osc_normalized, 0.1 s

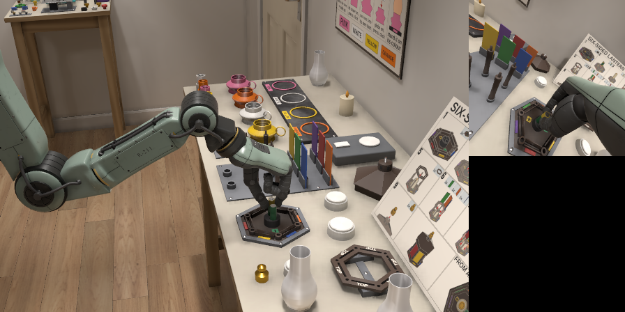R 613 -210 907, 6 -2 -100, 94 -33 7, 0, tips 19 43 148, 21 71 150, 8 54 76, -13 52 68. Base. Camera 132 -1091 1556, 36 80 -47, 90 -43 -3

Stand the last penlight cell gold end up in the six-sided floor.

[0.000, 0.000, -0.013, 0.000, 0.000, 0.000, 1.00, -0.003, -0.029, 0.006, -0.003, 0.031, 0.009, 0.000, 0.000, 0.000, 0.000, 0.000, 0.000, 0.000, 0.000, 0.000]
